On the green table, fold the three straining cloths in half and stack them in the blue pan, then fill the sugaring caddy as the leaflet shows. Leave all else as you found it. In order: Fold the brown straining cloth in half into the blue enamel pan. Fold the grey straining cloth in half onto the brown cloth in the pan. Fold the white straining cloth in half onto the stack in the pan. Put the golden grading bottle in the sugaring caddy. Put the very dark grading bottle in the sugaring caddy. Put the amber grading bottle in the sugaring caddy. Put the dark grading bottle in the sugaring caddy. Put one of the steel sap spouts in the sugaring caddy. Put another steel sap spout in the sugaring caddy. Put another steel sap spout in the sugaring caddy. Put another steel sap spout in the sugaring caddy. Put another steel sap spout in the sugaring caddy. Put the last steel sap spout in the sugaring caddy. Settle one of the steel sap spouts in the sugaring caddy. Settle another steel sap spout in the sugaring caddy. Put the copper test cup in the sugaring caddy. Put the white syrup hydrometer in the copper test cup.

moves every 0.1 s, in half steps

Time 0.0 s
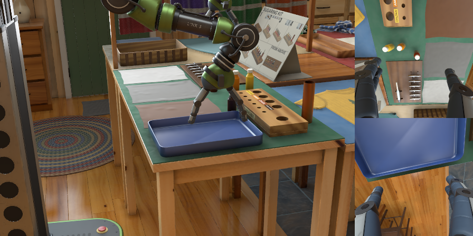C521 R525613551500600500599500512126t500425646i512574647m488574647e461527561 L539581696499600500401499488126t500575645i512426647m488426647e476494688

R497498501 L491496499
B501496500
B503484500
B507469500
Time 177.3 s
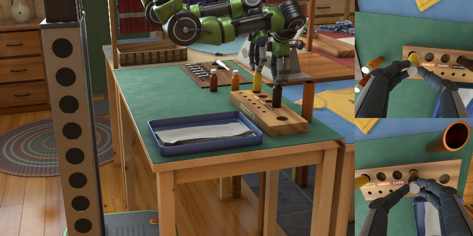C521 R582608623500600500523500403012t500485645i512515646m488513646e501555589 L572608665500600500523500403012t500515645i512485647m488486646e481558688

R502502501 L498502506
R502504501 L500504507
R501506503 L499506504
R499508502 L501510503
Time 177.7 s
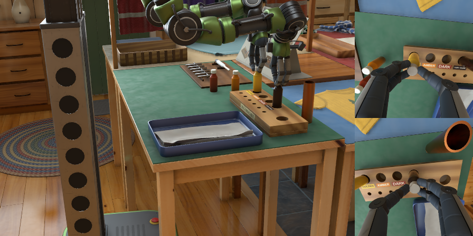C521 R582609623500600500523500403012t500485645i512515646m488513646e501555589 L572609665500600500523500403012t500515645i512485647m488486646e481558688

R499510502 L499512502
R498512499 L497514501t500489496i500512495m500510496
R498514499 L497514501
R498514499 L497514501
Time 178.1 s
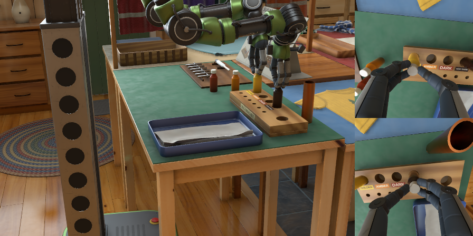C521 R582611623500600500523500403012t500485645i512515646m488513646e501555589 L572611666500600500523500403012t500515645i512485646m488486646e481558688

R497514501 L497514501
R497514501 L497514501
R497514501 L498514499
R497514501 L498514499
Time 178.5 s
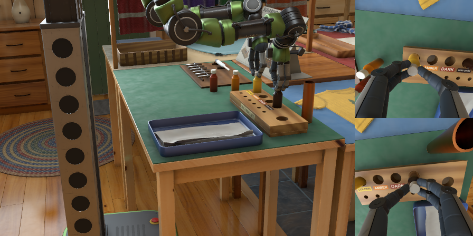C521 R582614623500600500523500403012t500485645i512515646m488513646e501555589 L572614666500600500523500403012t500515645i512485646m488486646e481558688

R497512501 L498512499
R498512499 L497512501
R498512499 L497510501
R498510499 L497510501
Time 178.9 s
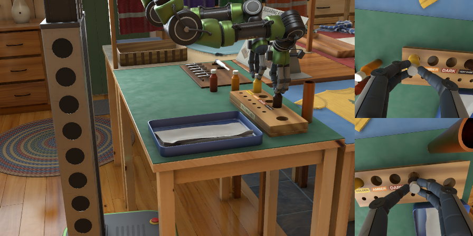C521 R582616623500600500523500403012t500485645i512515646m488513646e501555589 L572616666500600500523500403012t500515645i512485646m488486646e481558688

R497508501 L497508501
R497508501 L498508499
R497498501 L497498501
hold
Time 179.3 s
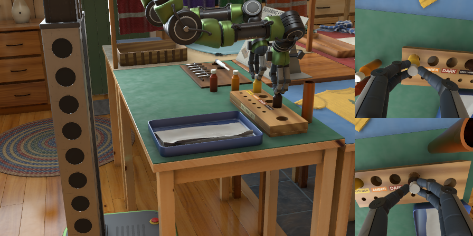C521 R582616623500600500523500403012t500485645i512515646m488513646e501554589 L572616665500600500523500403012t500515645i512486646m488486646e481558688

hold
hold
hold
hold
Rt500507497i500492497m500494498 Lt500492497i500508497m500507498
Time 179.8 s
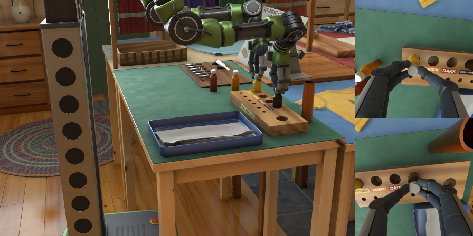C521 R582616623500600500523500403012t500485645i512515646m488513646e501555589 L572616666500600500523500403012t500515645i512486646m488486646e481558688

Rt500502499i500498499m500498499 Lt500498499i500502499m500502499
Rt500499500i500501500m500501500 L500498500502500501500t500501500i500499500m500499500
Rt500498500i500502500m500503500 Lt500502500i500498500m500498500
Rt500497500i500503500m500504500 Lt500503500i500497500m500497500
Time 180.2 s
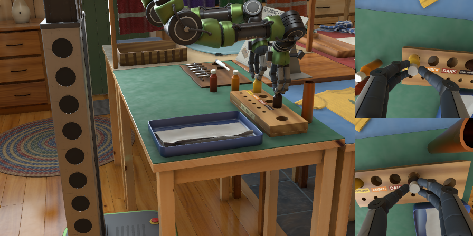C521 R582616623500600500523500403016t500482645i512516647m488514646e501554589 L572616666500600500523500403016t500517645i512484647m488485647e482558688

Rt500496500i500505500m500506500 Lt500504500i500496500m500495500
Rt500493500i500507500m500508500 Lt500508500i500492500m500492500
Lt500506500i500494500
Rt500497500
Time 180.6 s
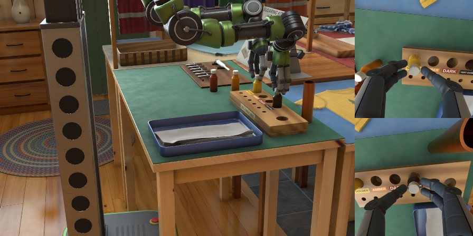C521 R582616623500600500523500403029t500476645i512522646m488522646e501554589 L572616666499600501523501403029t500524645i512477646m488478647e482558688

R498496499t500498500i500503500m500503500 L497496501t500502500i500498500m500497500
R498484499 L497484501
R498468499t500496500i500504500m500504500 L497468501t500503500i500497500m500497500
R499452494i500503500 L494454505503500499500
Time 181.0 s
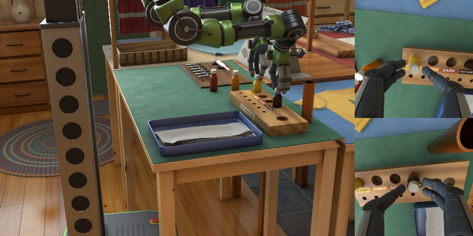C521 R582615623500600500523500403033t500474645i512525647m488524646e501555589 L572615666500600501523501403033t500526645i512476647m488475647e482558688

R499444484t500496500i500504500m500505500 L488450514504500501500t500504500i500496500m500496500
R499444463t500497500i500503500 L476458535509498501500
R501452442t500497500i500504500m500504500 L464468555511500502500
R502462426 L457482570511500502500
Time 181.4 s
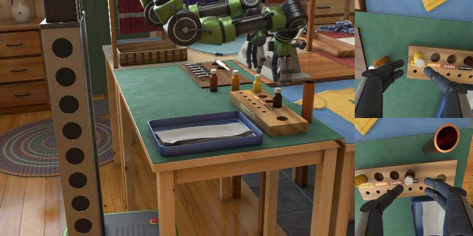C521 R582606619500600500523500403043t500469645i512529647m488530646e501555587 L570608670499600504523504403041t500530645i512472647m488472647e480558689

R502472419t500497500i500503500m500502500 L453492575508500503500
R502480416 L452502576
R502484416t500498500i500502500m500502500 L452508576
R501488413 L453514575
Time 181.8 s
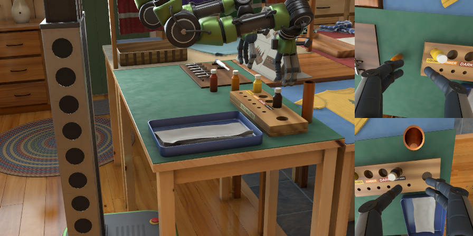C521 R583603606500600500523500403048t500467645i512532647m488532646e501555583 L563607681498600507523507403042t500530645i512471647m488471647e474560691

R503488415t500498500i500502500m500503500 L457518570
R502490416m500502500 L464522560
R502490423t500498500i500502500m500502500 L470528547t500497500i500502500m500503500
R501492432 L476536535i500503499
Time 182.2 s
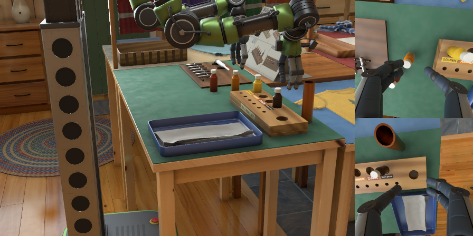C521 R584601593500600500523500403051t500465645i512534647m488534646e501555579 L557610691498600507523507403041t500530645i512472647m488472647e469562693

R501494442 L481546524i500503500m500503500
R501496457 L490546515t500497500m500502500
R500496468 L494540508t500493498i500506499m500506499
L495526504t500498500i500501500m500502500
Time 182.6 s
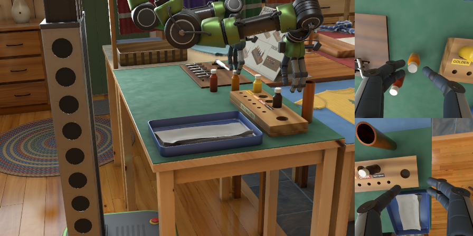C521 R584601586500600500523500403053t500465645i512534647m488534646e502554577 L555617694498600507523507403033t500525645i512475646m488475646e467562693

L496514502t500501500m500499500
Lt500503501m500498500
hold
hold
Lt500496500i500504500m500504500
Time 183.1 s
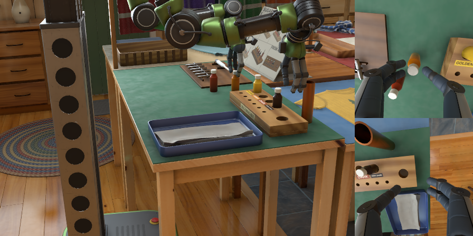C521 R584601584500600500523500403053t500465645i512534647m488534646e502554576 L555619695498600507523508403033t500526645i512475646m488475646e466562694

hold
Lt500495500i500504500m500504500
Lt500496500i500504500m500504500
Lt500496500i500504500m500504500
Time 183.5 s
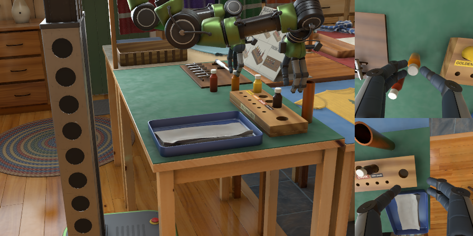C521 R584601584500600500523500403053t500465645i512534647m488534646e502554576 L555619695498600507523508403024t500521645i512480646m488480646e466562694

Lt500496500i500504500m500504500
Lt500496500i500504500m500504500
Lt500496500i500504500m500504500
Lt500495500i500504500m500504500
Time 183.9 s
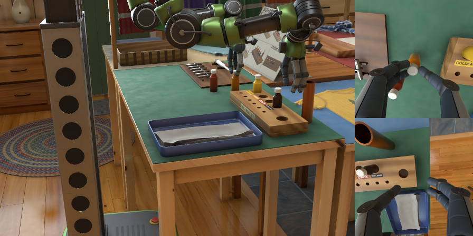C521 R584601584500600500523500403053t500465645i512534647m488534646e502554576 L555619695498600507523508403015t500516646i512484647m488484647e466562694

Lt500499500i500501500m500500501
Lt500495498i500503499m500503499
Lt500490496i500507497m500507497
Lt500487494i500510496m500510496
Lt500488495
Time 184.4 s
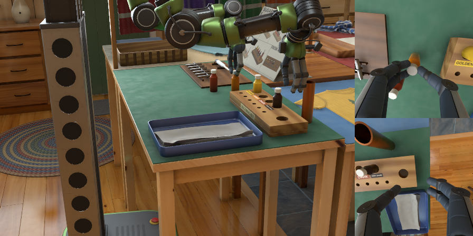C521 R584601584500600500523500403053t500465645i512534647m488534646e502554576 L555619695498600507523508403013t500515645i512485646m488485646e466562694

Lt500488495i500510496m500510496
hold
hold
L498480499
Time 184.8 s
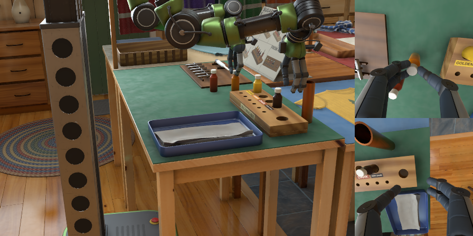C521 R584601584500600500523500403053t500465645i512534647m488534646e502554576 L555619695498600507523508403012t500514645i512485646m488485646e466562693

L499462497
L501442488
L503436478
L503438453
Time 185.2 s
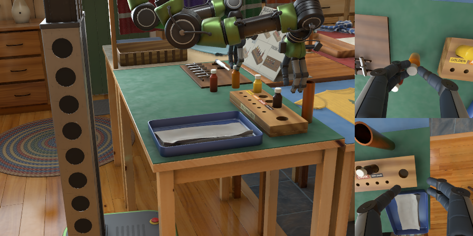C521 R584601584500600500523500403053t500465645i512534647m488534646e502554576 L555614694498600507523508403012t500514645i512485646m488485646e467562693

L506446431
L507460412
L510472405
L512482401
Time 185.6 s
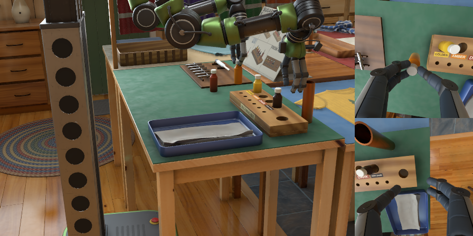C521 R584601584500600500523500403053t500465645i512534647m488534646e502554576 L557606682498600508523508403012t500514645i512485646m488485646e468562691

L514490403
L514494403
L515496404
L524496405
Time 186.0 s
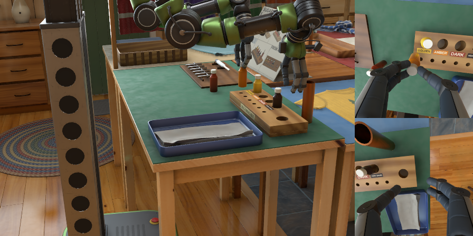C521 R584601584500600500523500403053t500465645i512534647m488534646e502554576 L559605667498600508523508403012t500514645i512485646m488485646e471561688

L535498407
L548500419
L560500434
L568502457
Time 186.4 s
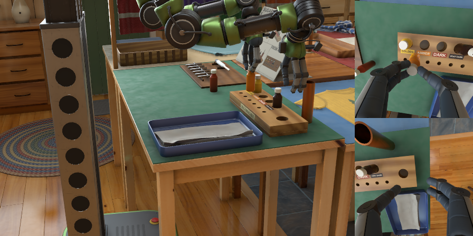C521 R584601584500600500523500403053t500465645i512534647m488534646e502554576 L566605654498600508523508403012t500514645i512485646m488485646e478559684

L569504477
R497498501 L553512490
L533516498
L513514502
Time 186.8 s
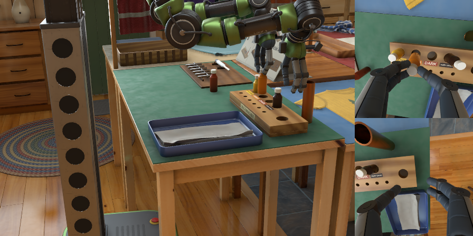C521 R584601584500600500523500403053t500465645i512534647m488534646e502554576 L575607650498600508523508403012t500514645i512485646m488485646e487555682

hold
hold
hold
hold
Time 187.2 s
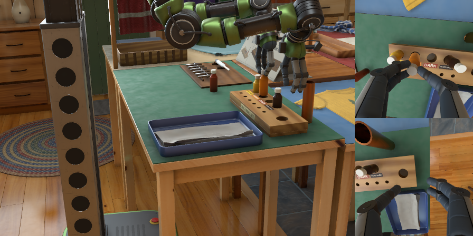C521 R584601584500600500523500403053t500465645i512534647m488534646e502554576 L576608651498600507523508403012t500514645i512485646m488485646e488555682

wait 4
L498500503
L498502503
L499504502
L497506501
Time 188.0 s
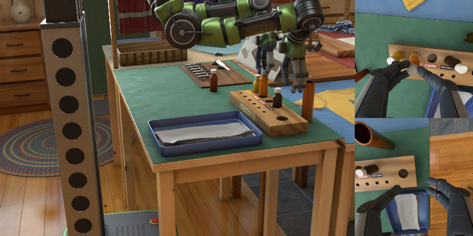C521 R584601584500600500523500403053t500465645i512534647m488534646e502554576 L576608651498600507523508403012t500514645i512485646m488485646e488555682

L497508501
L497510501
L497512501
L497514501
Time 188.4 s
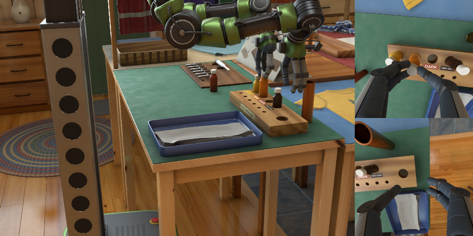C521 R584601584500600500523500403053t500465645i512534647m488534646e502554576 L576610651498600507523508403012t500514645i512485646m488485646e488555682

L497514501
L497514501
L497514501t500489496i500511496m500511496
L499514502
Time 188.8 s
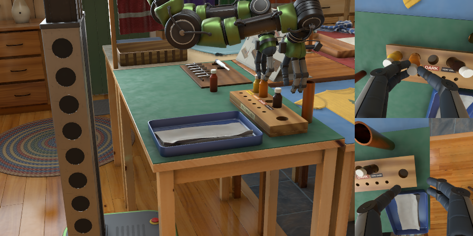C521 R584601584500600500523500403053t500465645i512534647m488534646e502554576 L575613651498600507523508403012t500514645i512485646m488485646e488555682

L499514502
L499514502
L497512501
L497508501
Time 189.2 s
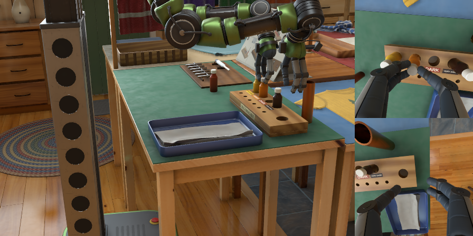C521 R584601584500600500523500403053t500465645i512534647m488534646e502554576 L576615651498600507523508403012t500515645i512485646m488485646e488555682

L497506501
L497506501
L497506501
L497508501
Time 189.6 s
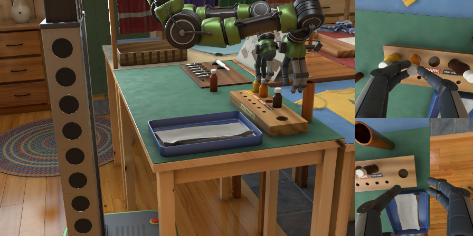C521 R584601584500600500523500403053t500465645i512534647m488534646e502554576 L576616651498600507523508403012t500515645i512485646m488485646e488555682

hold
L497498501
hold
hold
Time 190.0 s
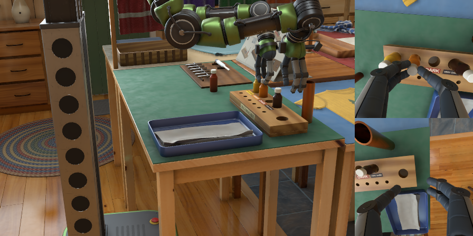C521 R584601584500600500523500403053t500465645i512534647m488534646e502554576 L576616651498600507523508403012t500515645i512485646m488485646e488555682

hold
hold
hold
L496498502498500499500t500490496i500509497m500509497
Lt500495499i500504499m500504499
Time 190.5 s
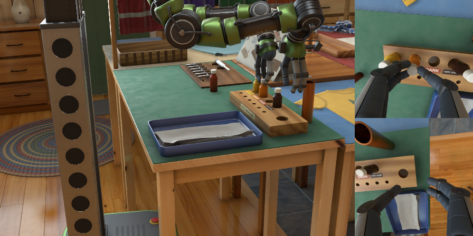C521 R584601584500600500523500403053t500465645i512534647m488534646e502554576 L575616651498600507523507403012t500515645i512485646m488485646e488555682

Lt500501500i500499500m500499500
L499500502t500502500i500498500m500498500
Lt500503500i500497500m500497500
Lt500504500i500496500m500496500
Lt500507500i500494500m500494500
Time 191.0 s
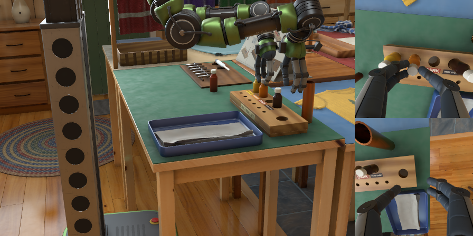C521 R584601584500600500523500403053t500465645i512534647m488534646e502554576 L576616651498600507523507403019t500518645i512482646m488482646e487555682

hold
hold
L497478501t500502500i500498500m500498500
L495458504t500504500i500496500m500496500
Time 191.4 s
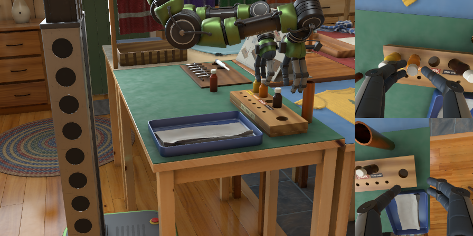C521 R584601584500600500523500403053t500465645i512534647m488534646e502554576 L576616651498600507523507403029t500524645i512477646m488478646e487555682

L482444512m500496500
L465444522t500504500i500496500m500496500
L443454541t500504500i500496500m500496500
L426468558
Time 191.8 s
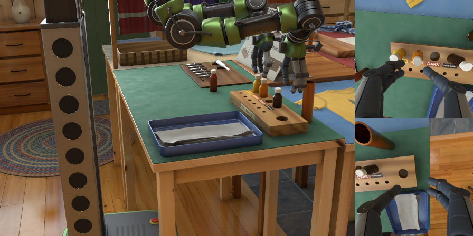C521 R584601584500600500523500403053t500465645i512534647m488534646e502554576 L572608653499600507523507403039t500529645i512473646m488473647e483557683

L417482571
L418492577
L422496582
L425500584
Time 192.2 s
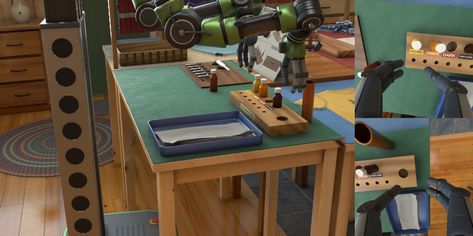C521 R584601584500600500523500403053t500465645i512534647m488534646e502554576 L560606664499600506523506403042t500530645i512471647m488471647e471561688

L428502586
L429504589
L430504590
L431504589
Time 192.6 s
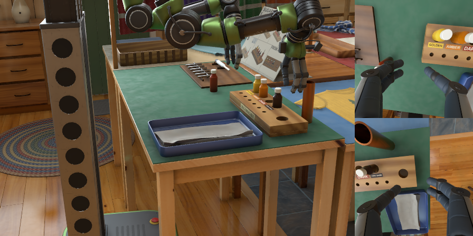C521 R584601584500600500523500403053t500465645i512534647m488534646e502554576 L549606678499600506523506403042t500530645i512471647m488471647e460563691

L434506588
L438508586t500499500
L440520587i500501500m500501500
L443532582t500497500i500503500m500503500
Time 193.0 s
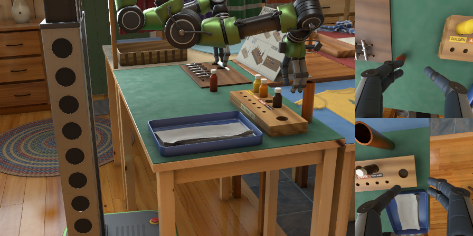C521 R584601584500600500523500403053t500465645i512534647m488534646e502554576 L540608692499600506523506403042t500530645i512471647m488471647e452564691

L453546567t500496499
L465554547t500497500i500503500m500503500
L480554525t500497500
L489548512t500493499i500505499m500505499
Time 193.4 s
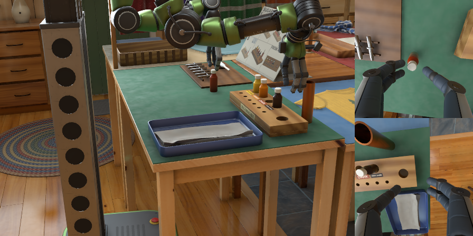C521 R584601584500600500523500403053t500465645i512534647m488534646e502554576 L534614700499600506523506403035t500527645i512474646m488474646e448564690

L497532505t500498500i500502500m500502500
L499518502t500502500i500500501m500500501
Li500498501m500498501
L497502501i500499500m500499500
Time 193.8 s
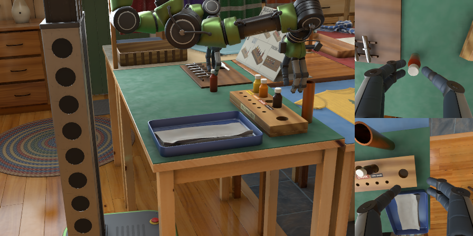C521 R584601584500600500523500403053t500465645i512534647m488534646e502554576 L534619701498600507523507403033t500525645i512475647m488475647e447564690

hold
hold
Lt500497500i500504500m500505500
Lt500496500i500505500
Li500505500m500505500
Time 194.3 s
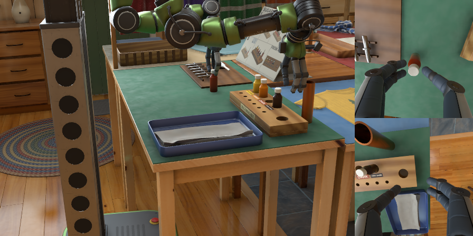C521 R584601584500600500523500403053t500465645i512534647m488534646e502554576 L534619701498600507523507403029t500524645i512478647m488478647e447564690

Lt500496500i500505500m500505500
Lt500496500i500505500m500505500
Lt500496500i500505500m500505500
Lt500496500i500505500m500505500
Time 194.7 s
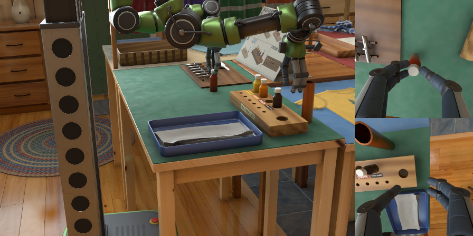C521 R584601584500600500523500403053t500465645i512534647m488534646e502554576 L534619701498600507523507403019t500520645i512484647m488484647e447564690

Lt500496500i500505500m500505500
Lt500501500i500505500m500502500
Lt500501500i500501500
Lt500495498i500503498m500505498
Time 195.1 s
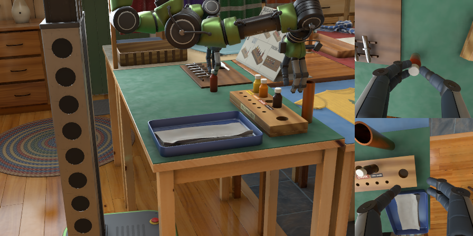C521 R584601584500600500523500403053t500465645i512534647m488534646e502554576 L534619701498600507523507403016t500520645i512487647m488486647e447564690

Lt500489496i500505497m500508497
hold
Lt500491497i500506498
hold
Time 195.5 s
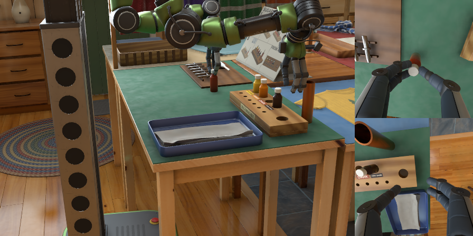C521 R584601584500600500523500403053t500465645i512534647m488534646e502554576 L534619701498600507523507403013t500517644i512487646m488487647e447564690

hold
L499476497m500508497
L501456496t500491497i500507498
L506440485
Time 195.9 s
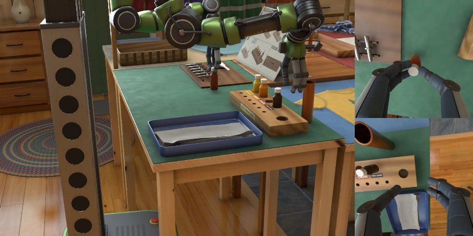C521 R584601584500600500523500403053t500465645i512534647m488534646e502554576 L534616701498600507523507403013t500517644i512487646m488487647e447564690

L510438471
L522444447
L533454423t500490496i500508496m500509496
L544466401t500489496i500509496m500510496
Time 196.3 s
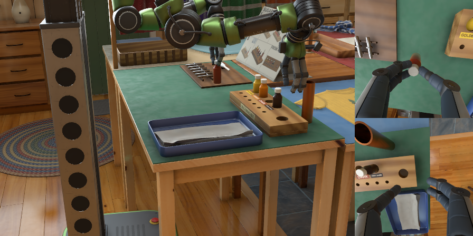C521 R584601584500600500523500403053t500465645i512534647m488534646e502554576 L537608693498600507523507403012t500517644i512488646m488487646e449564691

L550474389
L551482387i500508497
L550488389
L548492392
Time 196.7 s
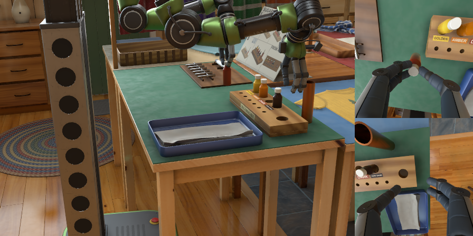C521 R584601584500600500523500403053t500465645i512534647m488534646e502554576 L545605676498600507523508403012t500517644i512488646m488487646e456564690

L547494394
L547496394
L547496396
L549496398
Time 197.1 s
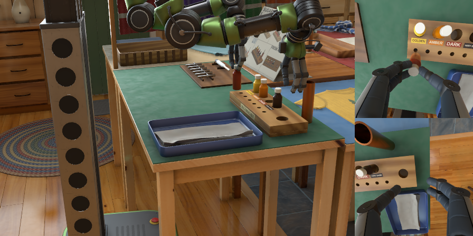C521 R584601584500600500523500403053t500465645i512534647m488534646e502554576 L553605659498600507523508403012t500517644i512488646m488487646e465562688

L552496400
L557498403
L563498405
L571498415
